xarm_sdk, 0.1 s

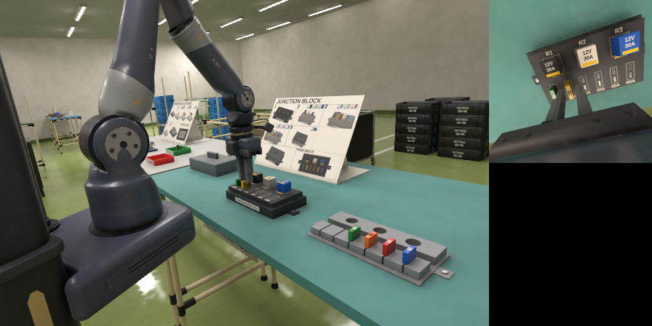R 375 -115 920, 0 0 -100, -40 -92 0, 21. Base. Camera -303 -529 1173, 83 50 -25, 50 -86 -9
arm.set_servo_cartesian([375.1, -115.2, 920.2, 179.9, -0.2, -23.6])
arm.set_gripper_position(166)
base.move(0.0, 0.0, 0.0)

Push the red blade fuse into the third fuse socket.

arm.set_servo_cartesian([370.0, -126.3, 937.0, 179.9, -0.2, -23.6])
base.move(0.1, 0.1, 0.0)
